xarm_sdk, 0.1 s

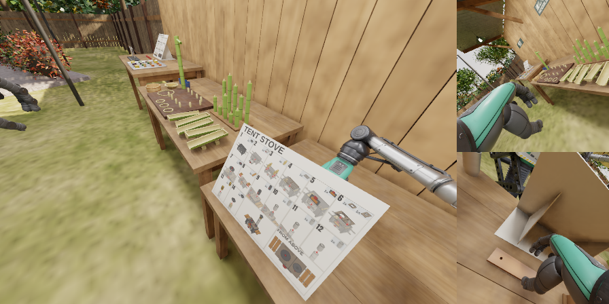R 532 -350 83, -1 0 -100, -50 87 1, 53, tips 15 13 124, 24 81 126, 7 81 125, -10 40 66, -21 39 60. L 559 421 375, 47 0 -88, -88 0 -47, 34, tips 15 -22 124, 24 -72 126, 6 -71 125, -10 -40 66, -21 -39 60. Base. Head -3 23. Camera 206 -5 537, 79 -5 -61, -5 -100 1
right.set_servo_cartesian([532.2, -350.2, 83.3, 179.6, -0.5, -150.3])
right.set_gripper_position(473)
right.move_thumb(14.7, 12.6, 124.1)
right.move_index(23.9, 80.9, 125.5)
right.move_middle(6.6, 81.3, 125.3)
right.move_ring(-10.0, 40.2, 65.9)
right.move_little(-21.2, 38.6, 59.5)
left.set_servo_cartesian([558.6, 420.8, 375.0, -151.8, -0.3, -89.9])
left.set_gripper_position(304)
left.move_thumb(15.2, -22.0, 124.4)
left.move_index(23.6, -71.6, 125.5)
left.move_middle(5.8, -71.2, 125.2)
left.move_ring(-9.7, -40.5, 66.3)
left.move_little(-21.3, -39.3, 59.6)
base.move(0.0, 0.0, 0.0)
head.move(-2.9, 23.0)

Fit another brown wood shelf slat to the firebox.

right.set_servo_cartesian([531.7, -350.9, 82.3, 180.1, -0.4, -149.6])
right.set_gripper_position(475)
right.move_index(23.9, 81.0, 125.5)
right.move_middle(6.5, 81.6, 125.2)
right.move_ring(-10.1, 40.3, 66.1)
right.move_little(-21.1, 38.7, 58.6)
left.set_servo_cartesian([558.4, 420.6, 375.3, -151.8, -0.4, -89.9])
left.set_gripper_position(306)
left.move_thumb(15.3, -22.1, 124.4)
left.move_index(23.6, -70.8, 125.7)
left.move_ring(-9.7, -40.5, 66.4)
left.move_little(-21.1, -39.3, 59.7)
